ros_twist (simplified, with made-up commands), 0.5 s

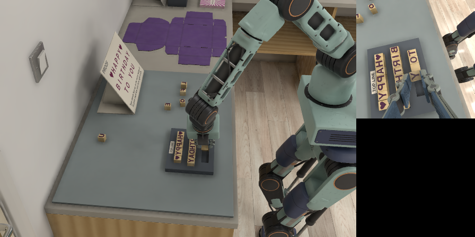R 419 116 884, -6 -46 -89, -100 -1 7, 23. Base. Camera 437 1048 1793, 6 -75 -65, -100 -8 1

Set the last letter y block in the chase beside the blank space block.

twist: {linear: {x: -0.005, y: 0.001, z: -0.010}, angular: {x: -0.01, y: -0.01, z: -0.02}}
gripper: {position: 0.014}
cmd_vel: {linear: {x: 0.000, y: 0.000}, angular: {z: 0.000}}
